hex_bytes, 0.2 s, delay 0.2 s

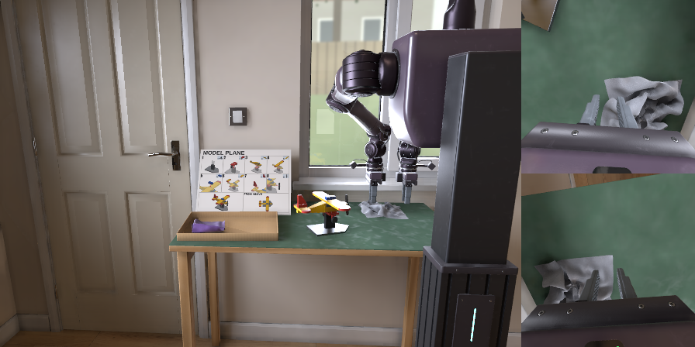R 596 432 1434, 0 100 -1, -12 -1 -99, 30. L 463 431 1452, 0 100 -1, 12 1 99, 30. Base. Camera 514, 0 21 98, 100 1 0

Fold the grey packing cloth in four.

800800800800800800BAA800800800800800800BB2800800800
